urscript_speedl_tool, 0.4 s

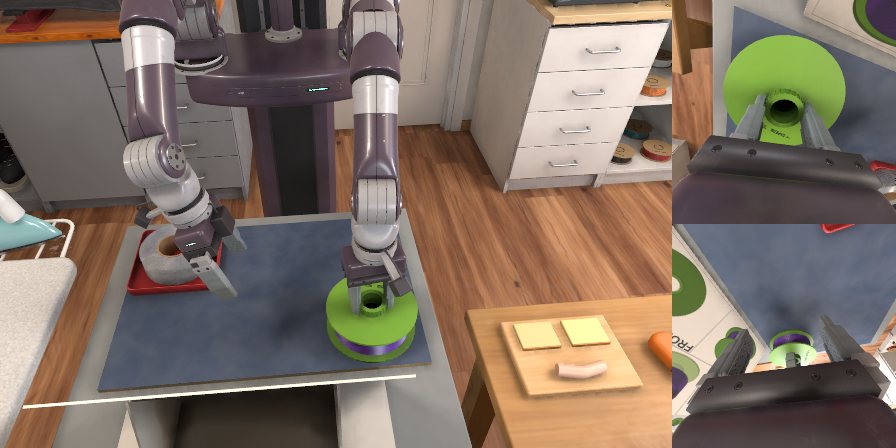R -183 599 554, 31 95 -1, 1 1 100, 94. L 49 680 547, 0 100 0, -98 0 -21, 49. Base. Camera 755, -1 67 74, 100 2 0

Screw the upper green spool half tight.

speedl(in_tool([0.001, 0.000, 0.000, 0.00, 0.00, 0.00]), a=5) # right
rq_move(1) # right
speedl(in_tool([0.001, 0.002, -0.007, 0.00, 0.00, 0.02]), a=5) # left
rq_move(148) # left
set_base([0.000, 0.000, 0.000])
